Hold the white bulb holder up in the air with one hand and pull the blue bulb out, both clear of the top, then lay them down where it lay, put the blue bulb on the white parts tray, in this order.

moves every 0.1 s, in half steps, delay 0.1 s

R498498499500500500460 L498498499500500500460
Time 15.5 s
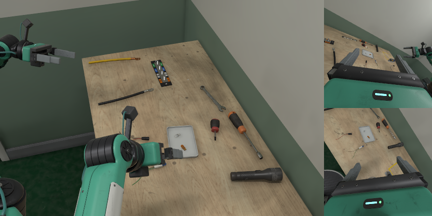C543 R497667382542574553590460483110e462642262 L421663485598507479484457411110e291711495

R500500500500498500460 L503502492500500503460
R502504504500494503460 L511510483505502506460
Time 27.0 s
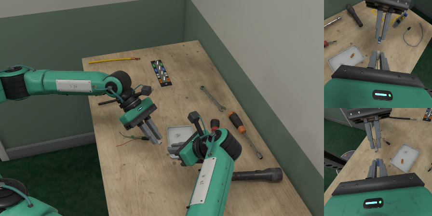C543 R506702418441564549563500577009e503667305 L496701427557567452436500424012e375681474

hold
R498502499 L498502499501492498500
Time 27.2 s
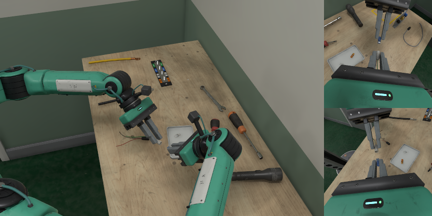C543 R506701418441564548563500577009e503667305 L496701427557567452436500424012e375681474

R498508499500496500500 L500510497501482498500
R498514499500494500500 L498516496500474500500
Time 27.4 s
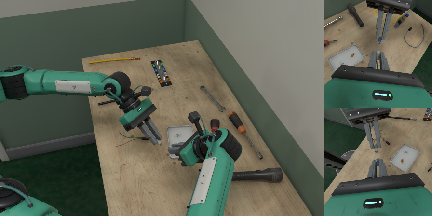C543 R506702418441564548563500578009e503667305 L496702426558567454437500422012e375681475

R500520500500494500500 L498522496500470500500
R501526498498494499500 L498528496500468500500
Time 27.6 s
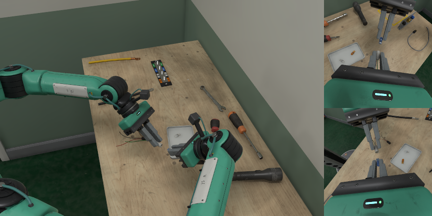C543 R506703418439564547561500579009e503668306 L497704426562567459445500416012e374681476

R500530500500494497500 L498534496500466500500
R499530502501494498500 L498536496502466501500
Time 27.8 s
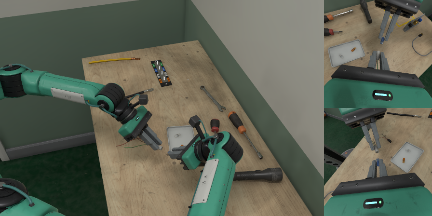C543 R507708418438564545559500581009e503669307 L497708426568567469459500409012e373680477

R499530502500494500500 L497536498500466500500
R499532502500494500500 L496536499500466500500
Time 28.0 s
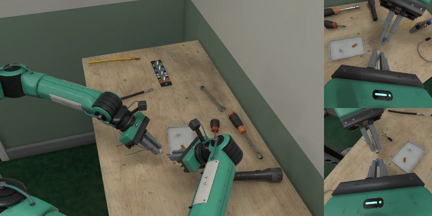C543 R507710418437564544557500582009e504670308 L497712425570567477468500405012e373680477

R496532502500494500500 L497538500500466500500
R494530501500494500500e507506518 L497538500500466500500e513520480
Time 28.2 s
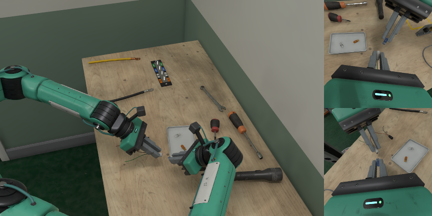C543 R507715418436564542555500584009e504671310 L497717425573567488484500401012e374681476

R494532501498492499500e507504518 L496538502502464501500e517520475
R493530502500494497500 L495538504503464500500e515524474
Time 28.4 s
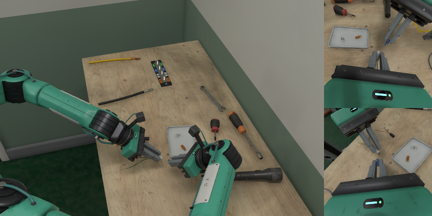C543 R507719418435564540553500585009e505671311 L497722426574567498498500400012e375684474

R490530503500494500500 L496538505501466498500
R489530501500494500500 L496530505500466500500
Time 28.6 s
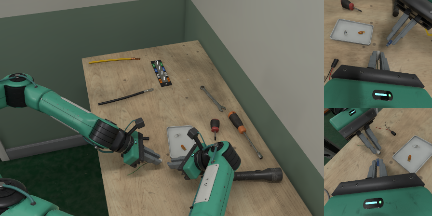C543 R506722419434565539551500586009e505672313 L497726426574567509511500401012e376686471

R489530504500494500500 L495526504500468500500
R490526503501494498500 L496518502501474498500
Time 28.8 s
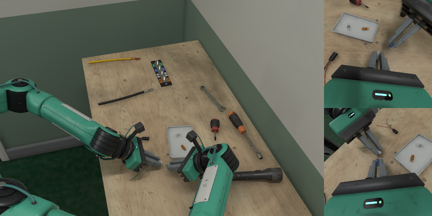C543 R505726419433564537548500587009e506673314 L497730427572567518524500403012e378689468

R489522501500494500500 L496514502500480500500
R492516501500494500500 L496510502
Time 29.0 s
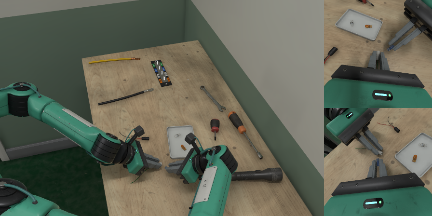C543 R504729419432564536546500589009e506674315 L496732427570567524533500405012e380691465

R493512502 L497506500500496500500
R494508501498498499500 L497504500
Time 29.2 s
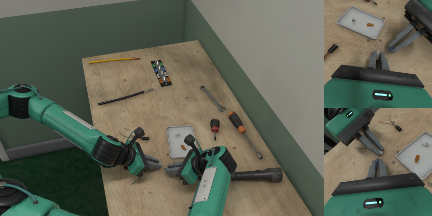C543 R504731420431564534545500589009e506675317 L496733427569567526535500406012e380692464

hold
R496498499
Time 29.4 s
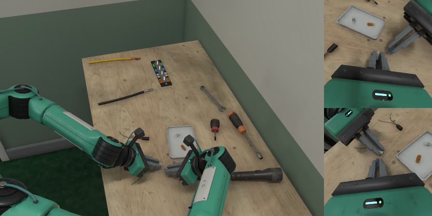C543 R503732420431565533544501590009e506676317 L496734427569567527536500407012e380693464

hold
R497498500
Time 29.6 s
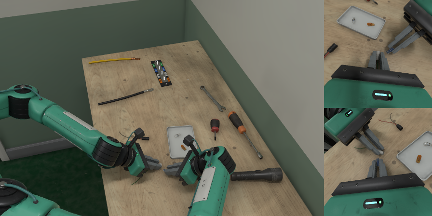C543 R503732420431565533544501590009e506676317 L496734427569567527536500407012e380693464

hold
R497500500 L498498499500500500510
R497506500
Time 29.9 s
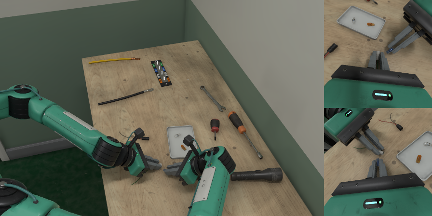C543 R503732420431565533544501590009e506676317 L496734427569567527536500407012e380693464

R496514502
hold
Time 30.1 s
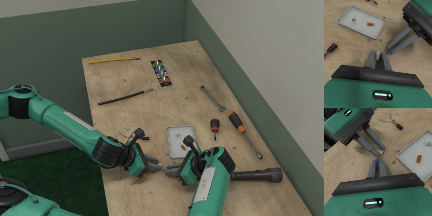C543 R503733420431565533544501590009e506676318 L496734427569567527536500407022e380693464

R497502500501500498515 L496496499
L491486498
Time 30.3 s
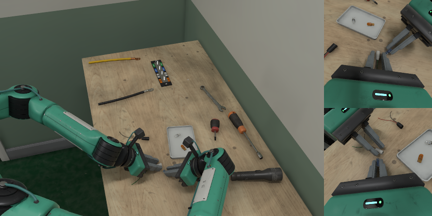C543 R503734420431564533544501590009e507677318 L496734427569567527536500407022e380693464

R498498499500500500500 L487472500
R497498498 L481456505
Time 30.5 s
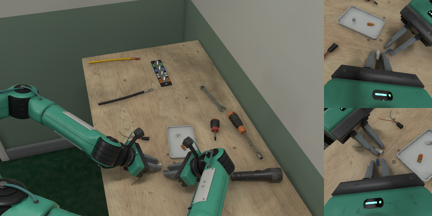C543 R503735420431565534544500590024e506677318 L496733427569567527536500407022e380692464

L471442511500500500538
R496496499498500493500 L462432526
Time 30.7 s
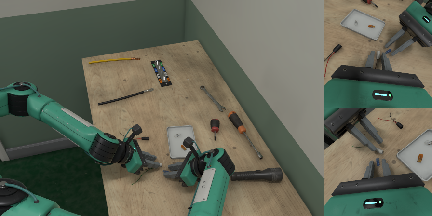C543 R503735420431564534544500590024e506677318 L494728428569567527536500407022e379690466

R496494499494500488500 L454426540
R497494500491500483500 L452430549
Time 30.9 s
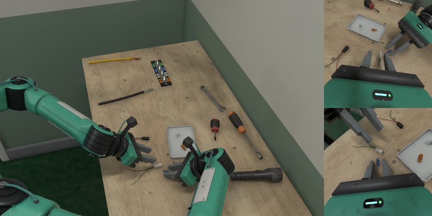C543 R503735420432566533544500590024e506676318 L490721430569567527536500407047e377687471

R496498502489500479500 L457438553
R496500502490500477500 L463452547e467470540
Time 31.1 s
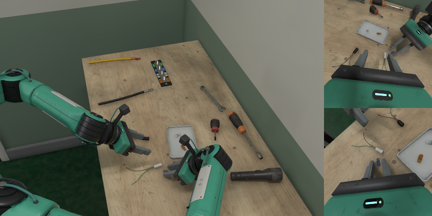C543 R503734420437571531544500590024e507675318 L485713436569567527536500407060e372684477

R497500500490500480500 L468462541
R497498498492500484500 L477474530
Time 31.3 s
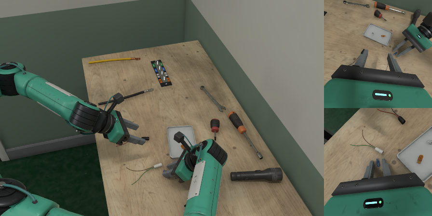C543 R503735420443578528544500590024e507675318 L481708441570567527536500407060e368680482

R497500498496500489500 L484484521
R498500499498500496500 L491490508
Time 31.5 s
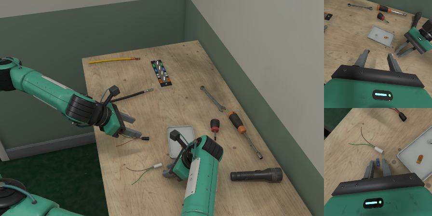C543 R503735420447581526544500590024e507674318 L478705444570567527536500407060e365678484

hold
R497498500
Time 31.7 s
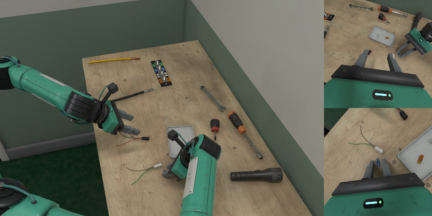C543 R503735420450583525544500590024e507674318 L477704446569567527536500407060e364678485

hold
hold
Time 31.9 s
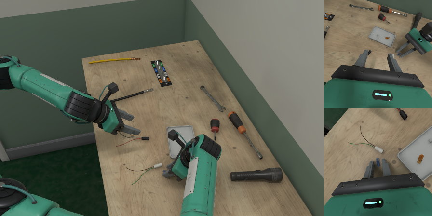C543 R503735420450583524544500590024e507674318 L477704446569567527536500407060e364678485

hold
R498498499500500500476 L497498500
hold
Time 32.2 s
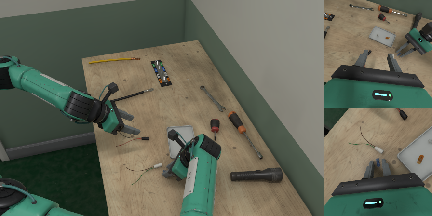C543 R503735420450583524544500590024e507674318 L477704446569567527536500407060e364678485

hold
hold
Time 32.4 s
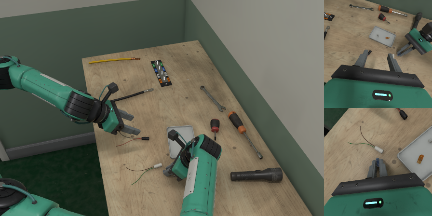C543 R503735420450583524544500590009e507674318 L477704446569567527536500407060e364678485

R497490500
R499476504
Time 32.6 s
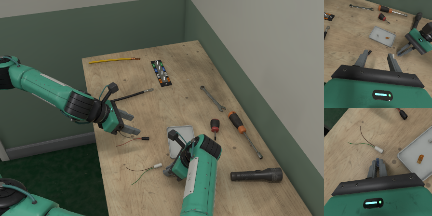C543 R503735420450583524544500590009e507674318 L477704446569567527536500407060e364678485

R505462516
R513454533502500501500
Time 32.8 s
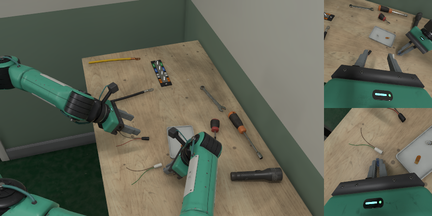C543 R503732421450583525544500590009e507674318 L477704446569567527536500407060e364678485

R524456554
R535464575500500503500
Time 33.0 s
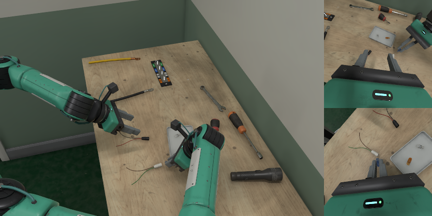C543 R505727426449582525544500590009e508674321 L477704446569567527536500407060e364678485

R540478589500500503500e513516601
R542492596502500501500e508512610
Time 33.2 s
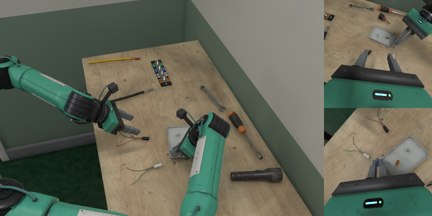C543 R509724432448582525544500590009e509676330 L477704446569567527536500407060e364678485

R539506586502500501500
R534520574
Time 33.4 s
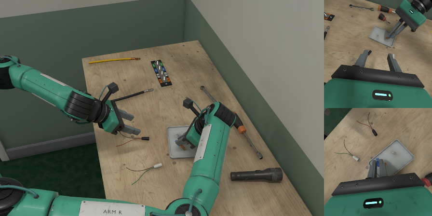C543 R515723446447581525543501590009e510677342 L477704446569567527536500407060e364678485

R526526555503502500500
R516530535
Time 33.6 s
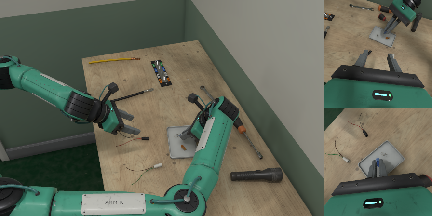C543 R518725452446581525543501590009e510679353 L477704446569567527536500407060e364678485

R508528519
R501520508500500500500 L497498498
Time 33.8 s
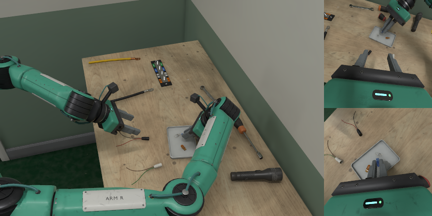C543 R520730457446580526544500590009e509681358 L477704446569567527536500407060e364678485

R499510502
hold
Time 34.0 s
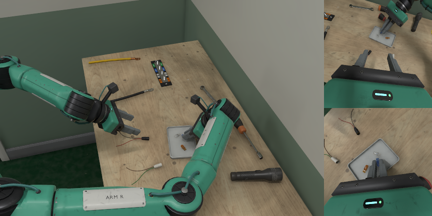C543 R520732458446580526544500590009e508682360 L477704446569567527536500407060e364678485

hold
hold
R498506499
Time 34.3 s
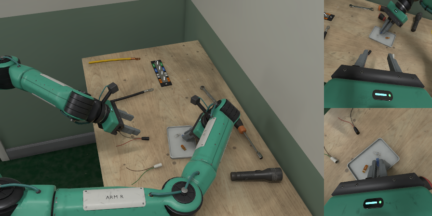C543 R520732458446580526544500590009e508682360 L477704446569567527536500407060e364678485

R498512499
R496508499
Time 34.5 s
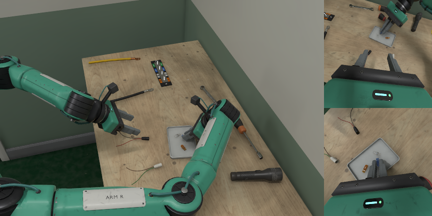C543 R520732458446580526544500590009e508682360 L477704446569567527536500407060e364678485

R496500499501500498511
hold
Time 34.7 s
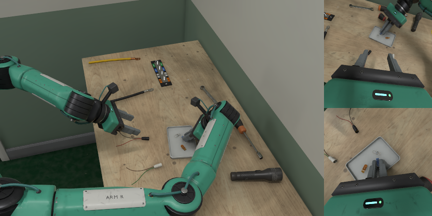C543 R521734457446580526544500590009e508683360 L477704446569567527536500407060e364678485

R498498499500500500500
hold
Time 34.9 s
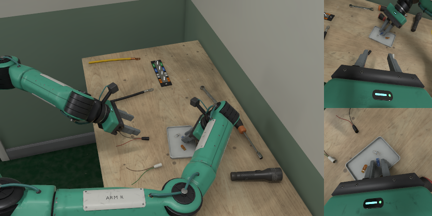C543 R520734457446580526544500590020e508683359 L477704446569567527536500407060e364678485

R498496499
R501486496
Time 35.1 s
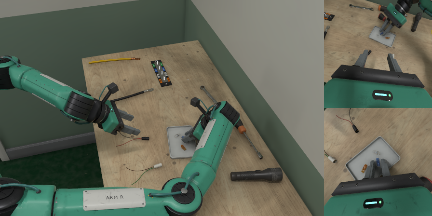C543 R520734457446580526544500590020e508683360 L477704446569567527536500407060e364678485

R506472492
R513454483
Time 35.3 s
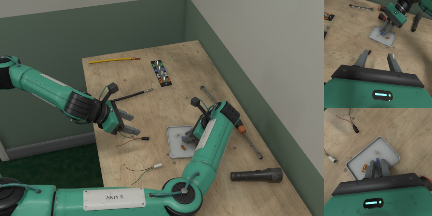C543 R521733457446580526544500590020e508683359 L477704446569567527536500407060e364678485

R519440472500500500540
R527428455
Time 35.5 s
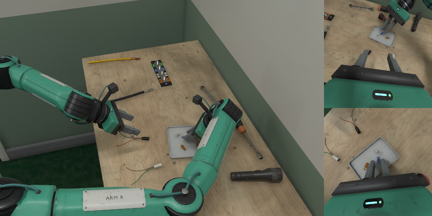C543 R522730456446580526544500590020e509681358 L477704446569567527536500407060e364678485

R531424440
R531428433
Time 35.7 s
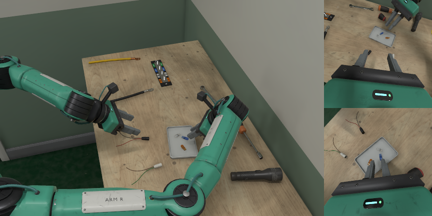C543 R526721451446580526544500590020e510678355 L477704446569567527536500407060e364678485

R529440434
R524452440
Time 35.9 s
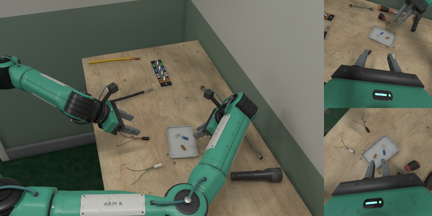C543 R529715445446580527544500590020e510675349 L477704446569567527536500407060e364678485

R518462451
R513472464
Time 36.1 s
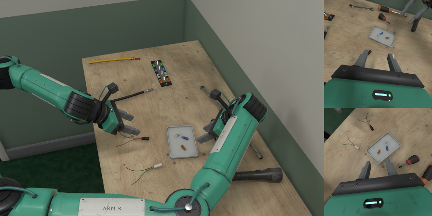C543 R533708437446580527544500590055e511673345 L477704446569567527536500407060e364678485

R508482476
R503490487
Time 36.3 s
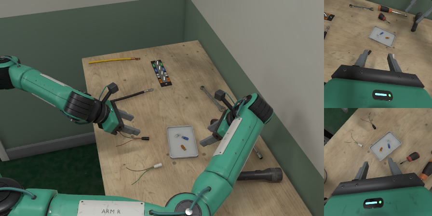C543 R535705433446580527544500590060e511672342 L477704446569567527536500407060e364678485

hold
hold
